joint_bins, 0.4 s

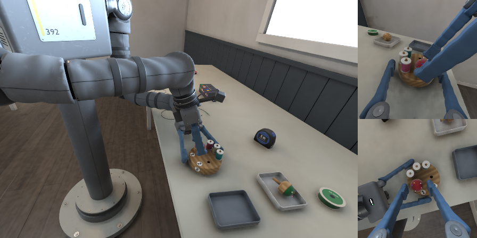R joints 70 6 -82 75 -144 84 0, 605 108 69, 26 25 -93, 70 -72 0, 54. L joints 3 -6 5 98 -148 54 -69, 623 117 26, 82 -49 -31, -51 -86 1, 124. Camera 778 -276 415, -48 70 -53, 79 60 8

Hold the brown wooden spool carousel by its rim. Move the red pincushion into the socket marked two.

126 126 128 123 128 124 127 110 130 128 127 126 128 127 128 206
